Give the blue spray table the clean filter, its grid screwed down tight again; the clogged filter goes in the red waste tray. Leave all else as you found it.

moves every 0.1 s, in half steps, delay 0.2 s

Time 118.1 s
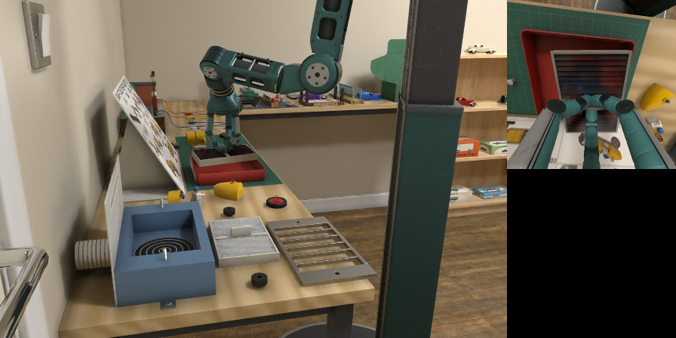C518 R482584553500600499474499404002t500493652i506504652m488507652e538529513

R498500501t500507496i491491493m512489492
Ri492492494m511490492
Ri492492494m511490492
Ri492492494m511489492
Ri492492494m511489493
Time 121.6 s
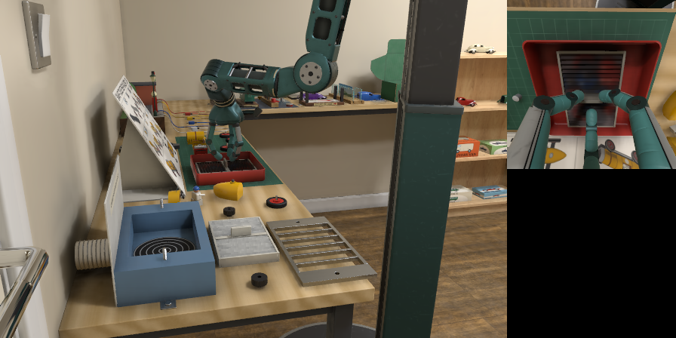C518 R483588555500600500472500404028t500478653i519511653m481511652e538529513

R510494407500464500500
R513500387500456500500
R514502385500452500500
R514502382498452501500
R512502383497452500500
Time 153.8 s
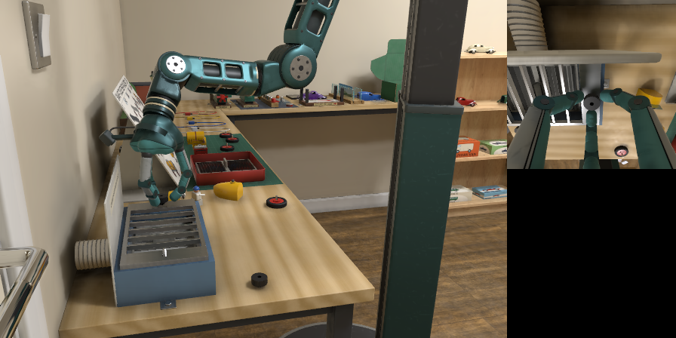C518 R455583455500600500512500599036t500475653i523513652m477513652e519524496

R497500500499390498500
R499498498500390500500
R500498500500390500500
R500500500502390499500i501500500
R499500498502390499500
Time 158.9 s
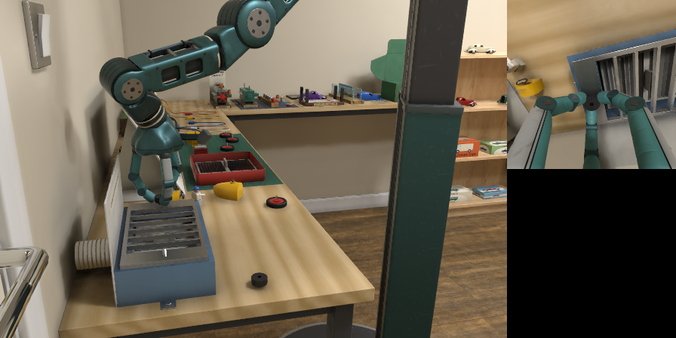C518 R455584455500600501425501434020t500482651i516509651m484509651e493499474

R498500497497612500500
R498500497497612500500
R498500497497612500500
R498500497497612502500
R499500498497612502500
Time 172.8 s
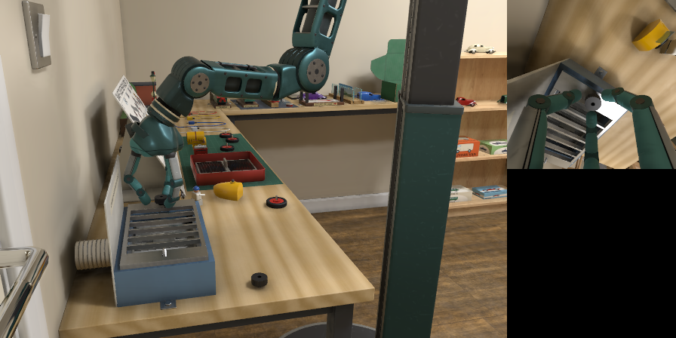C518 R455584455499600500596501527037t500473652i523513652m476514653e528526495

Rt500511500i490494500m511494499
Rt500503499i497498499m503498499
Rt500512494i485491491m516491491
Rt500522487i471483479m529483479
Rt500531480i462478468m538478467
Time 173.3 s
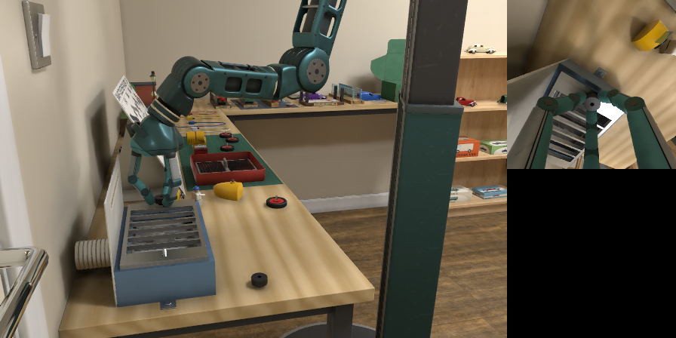C518 R455584455499600500596501526023t500481652i517510653m483510653e528526495

Rt500530480i462478467
R500496500500506500500i462478466m537479467
R500496503500526500500t500530480i461477465m538478466
R501496502500552500500t500530479i460477464m538478465
R501496502502582499500t500532478i459476462m539478463
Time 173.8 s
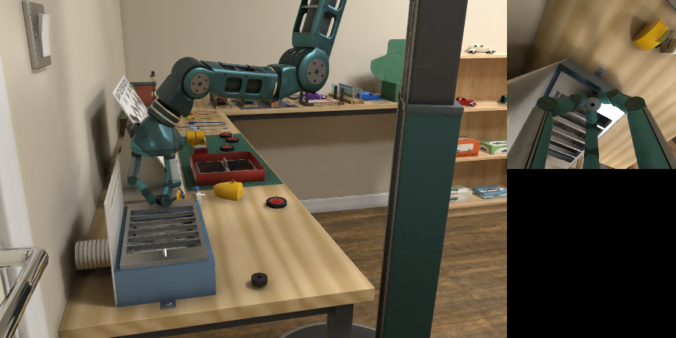C518 R455584455499600500597501522017t500484651i516509651m486508651e528526494

R501496502502602499500
R501496502500610500500
R503496500500612500500
R503496500500612500500
R502496499500612500500
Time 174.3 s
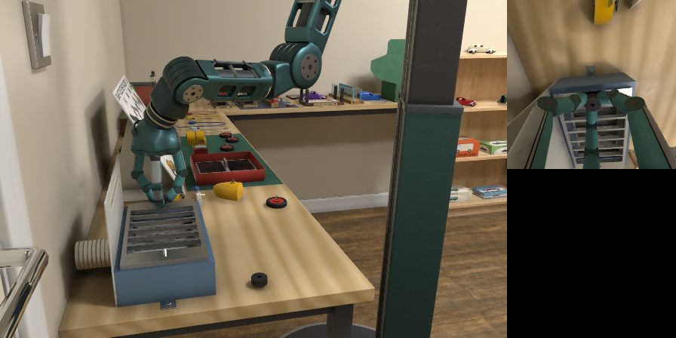C518 R454584455500600500582500442017t500484651i516509651m486508651e520521484

R502496499500610500500
R502496499500612500500
R502496496499612498500
R500496497499610498500
R500496497499610498500
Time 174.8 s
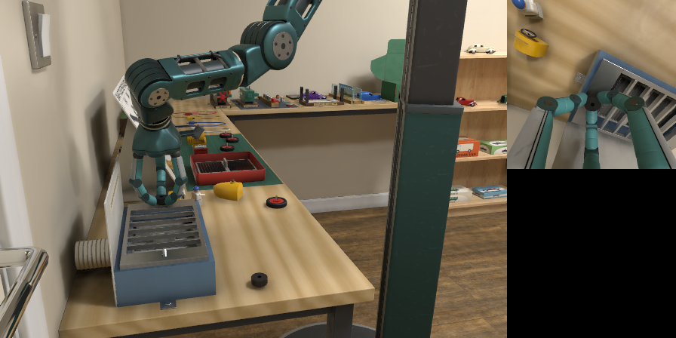C518 R454584455499600501491500400017t500484651i516509651m486508651e503508475

R499496496500612500500
R499496496500612500500
R499496496497612500500
R498496497496612501500
R497496495498612501500
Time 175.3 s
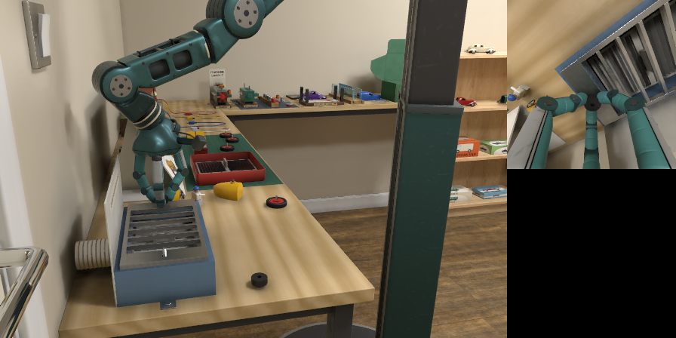C518 R455584455500600502410501456017t500484651i516509651m486508651e491498477

R497496495498614501500
R495496496498614501500
R495496496498614501500t500531478i459476462m539479463
R493496497497602502500i459476462m539479463
R494496499497560502500m540479463
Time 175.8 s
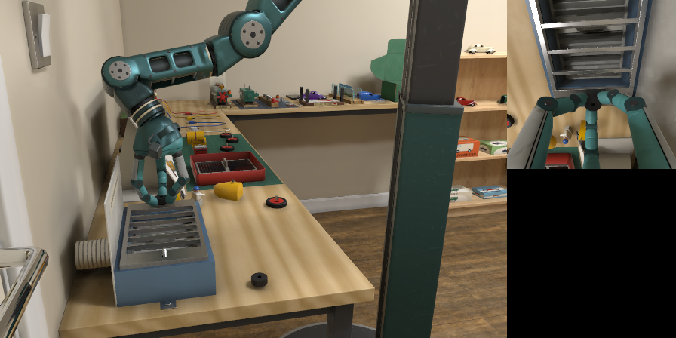C518 R455584455502600501416501554017t500485651i516509651m486508651e501512489

R501496504498524501500t500530479i462478464m543477461
Rm543477461
Rt500530480m543477461
Rt500520488i473485480m532483478
R501496504501502502500t500505498i493496497m509495497
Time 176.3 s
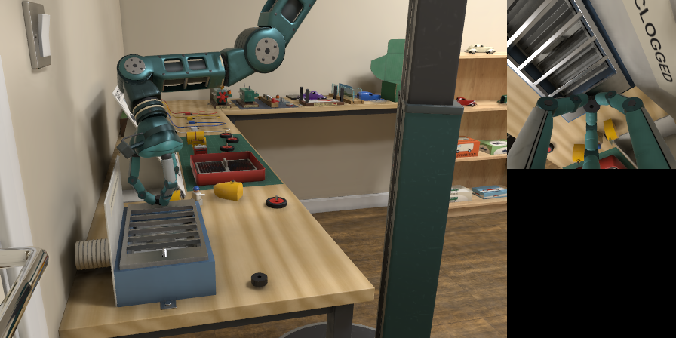C518 R455584454501600499439501580017t500485650i513508651m483510652e505516492

Rt500499500i501500500m500500501
R501494504500498503500t500499500m499500500
R501494504498482501500t500499499i501500499m499501499
R500494503500444500500t500499499i500500499m498501499
R498496501500408500500t500493500i506503499m495503500
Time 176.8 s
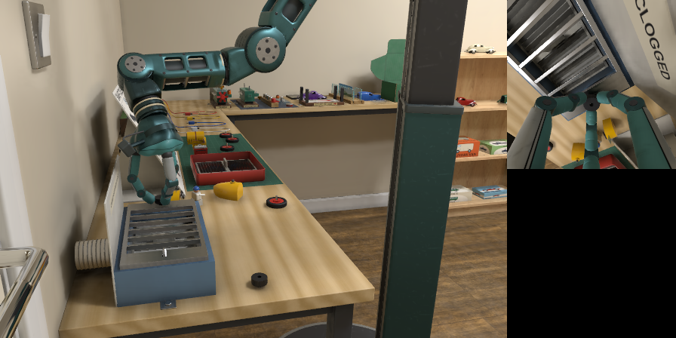C518 R455583455501600500435501576023t500482651i517510652m481511653e504515491

R498498501500396497500t500491501i508505500m495503500
R499500498501398494500t500491501i507504501
R500498497501396494500t500496501
R502498499499392498500
R503498500497388500500
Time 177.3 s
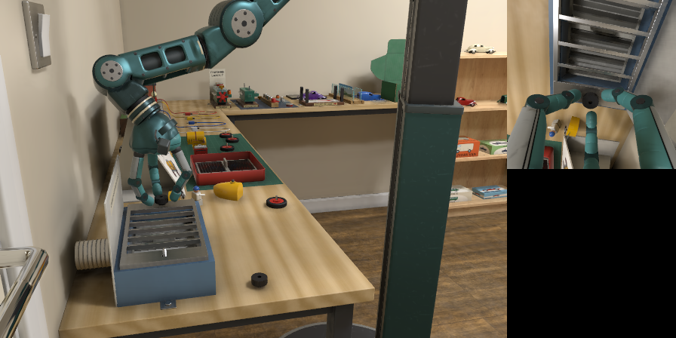C518 R454583455503600501400503495039t500471652i524514652m476514652e489498479

R503500500499388498500
R502500499499390498500
R502500499499394498500
R504500502498394501500
R503500500496390505500
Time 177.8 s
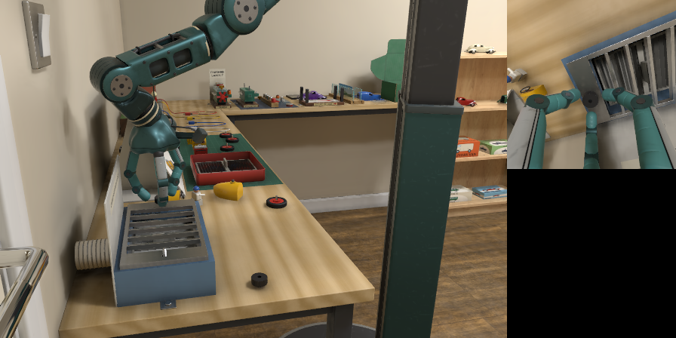C518 R454583455503600502453503412040t500471652i524514652m476514652e495500472

R504500502498388504500
R502496503498394501500
R503478500500430500500
R506458498501468502500
R529454482500468500500
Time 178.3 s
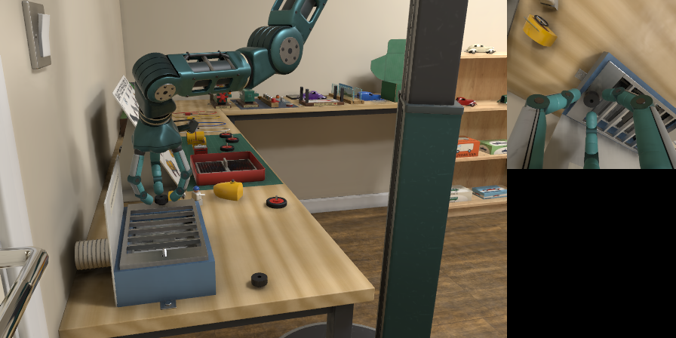C518 R455580455500600500541500409040t500471652i524514652m476514652e513517479

R559464463500448500500
R583490451500430500500
R593518444500420500500
R596536441500418500500
R594540443499418498500
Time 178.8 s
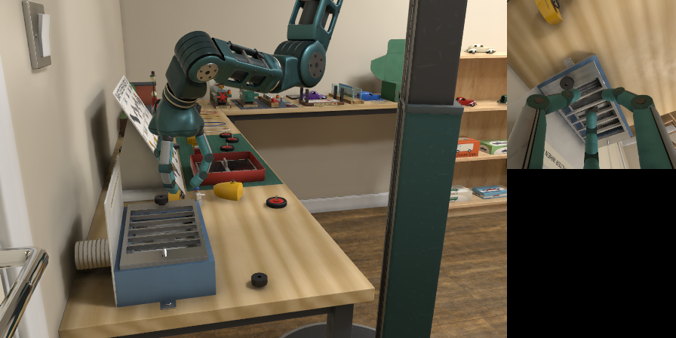C518 R471575445499600501581501441040t500471652i524514652m476514652e528524484

R593542444499418498500
R591542442499418498500
R593542441499418498500
R593542444497418500500
R578534454497432500500
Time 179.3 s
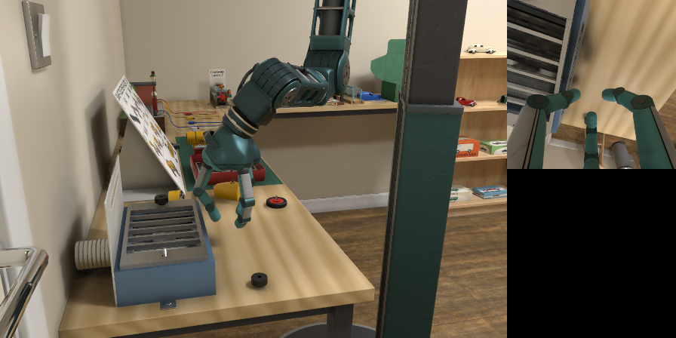C518 R496586429499600501599501515040t500471652i524514652m476514652e542528491

R558526464499450498500
R530516481498472497500
R510506493
hold
R499498498500500500500
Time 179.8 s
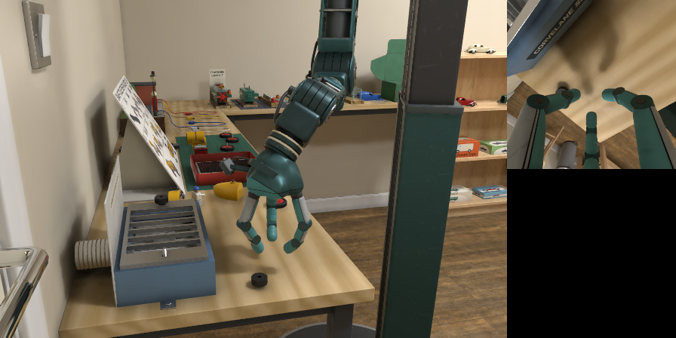C518 R509592421499600500585501552040t500471652i524514652m476514652e545529494

hold
B500500501
B506500508
B517500523
B530501541
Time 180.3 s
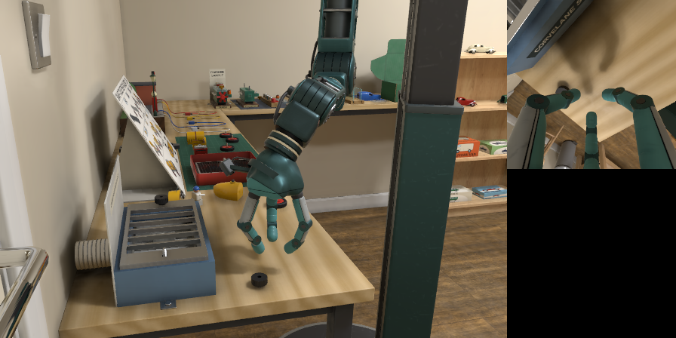C518 R509592421499600500585501553040t500471652i524514652m476514652e544529493

R494502502 B540502556
B548503565
B551503567
B549503566
R503500498 B544503560
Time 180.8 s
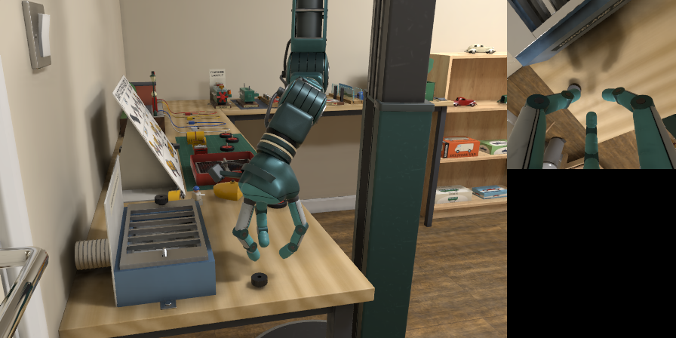C518 R504592413500600499571501570040t500471652i524514652m476514652e525529492

B536502549
B524501531
B511501514
R501498502
R504498502
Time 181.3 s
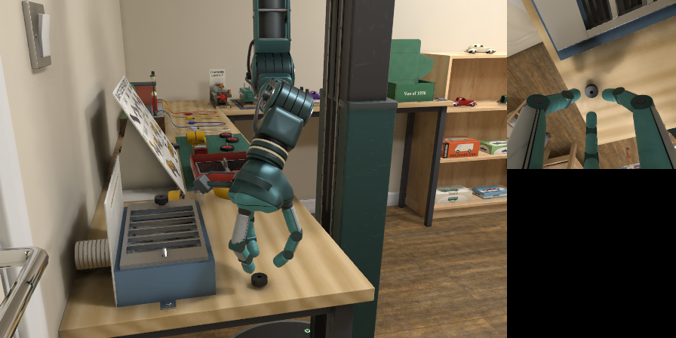C518 R503592408500600500561500579040t500471652i524514652m476514652e511529488

hold
hold
hold
hold
hold
